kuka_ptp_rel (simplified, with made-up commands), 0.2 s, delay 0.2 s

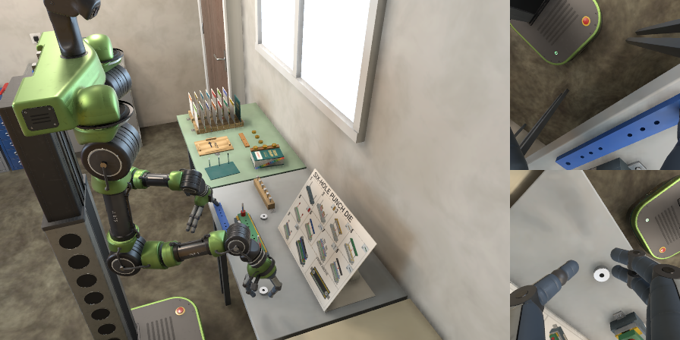R joints 19 -12 118 -9 -67 -167, 421 -357 891, 0 0 -100, -85 52 0, 38, tips 0 -28 145, 12 27 146, -12 27 146. L joints -32 -20 115 -33 -87 -105, 330 118 831, -7 -7 -100, 72 69 -10, 126, tips 0 102 128, 12 -102 129, -12 -100 130. Torso joints 688. Base. Camera 167 -1119 1935, 25 78 -57, 95 -32 -2

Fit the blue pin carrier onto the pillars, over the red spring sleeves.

R: PTP_REL {A1 0.09, A2 -0.02, A3 -0.01, A4 0.08, A5 0.06, A6 -0.08}
R: GRIP(38.3)
L: PTP_REL {A1 -0.03, A2 0.15, A3 2.61, A4 -0.02, A5 -2.39, A6 -1.39}
L: SET_thumb({thumb_x 0.0, thumb_y 1.2, thumb_z -0.2})
